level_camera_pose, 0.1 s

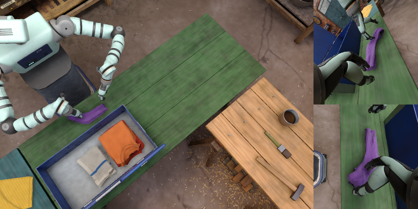R -483 1420 397, -47 88 7, 87 48 -14, 65, tips 13 0 105, 17 78 105, 3 78 105. L -295 1393 515, 0 100 0, 38 0 93, 24, tips 13 -21 104, 18 -58 106, 3 -58 105. Base. Camera 1470, 2 95 31, 100 -2 0
R379855349453588507587548486065t500500500i500500500m500500500 L426848379500600500538500593024t500500500i500500500m500500500 B500500500

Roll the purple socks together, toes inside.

R380855349456590507588544486066
